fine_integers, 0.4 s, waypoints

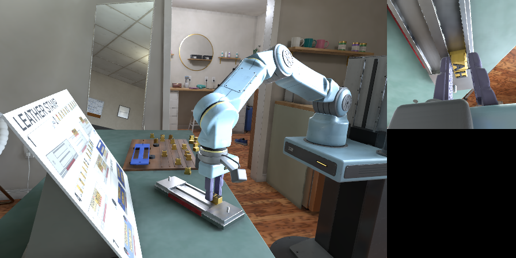R 664 316 36, 0 -1 -100, -87 -50 0, 21. Base. Camera 844 825 312, -24 -95 -21, -97 24 4
66434,31572,3574,27137,-15715,35,2089,0,0,0

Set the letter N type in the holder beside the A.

66360,30090,6767,27098,-15787,37,2089,-1,-9,-1
